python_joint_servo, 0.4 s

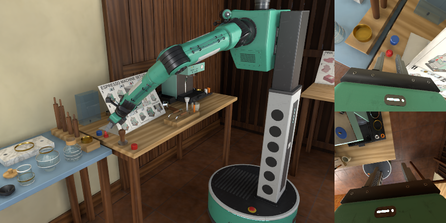R joints 112 73 -101 123 -80 94 -131, 456 -359 405, 0 1 -100, 0 -100 -1, 61. L joints 41 77 -79 79 -141 18 -118, 563 682 60, 62 20 -76, 32 -95 1, 31. Torso joints 714. Base. Camera -504 1463 628, 60 -72 -35, -77 -64 -2
right.servo_j([1.954, 1.278, -1.770, 2.141, -1.389, 1.643, -2.281])
right.gripper.move(0.061)
left.servo_j([0.707, 1.342, -1.379, 1.385, -2.463, 0.319, -2.054])
left.gripper.move(0.031)
torso.move(0.714)
base.move(0.000, 0.000, 0.000)

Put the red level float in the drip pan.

right.servo_j([1.953, 1.280, -1.771, 2.144, -1.391, 1.641, -2.281])
left.servo_j([0.743, 1.254, -1.427, 1.251, -2.441, 0.277, -2.078])
torso.move(0.715)
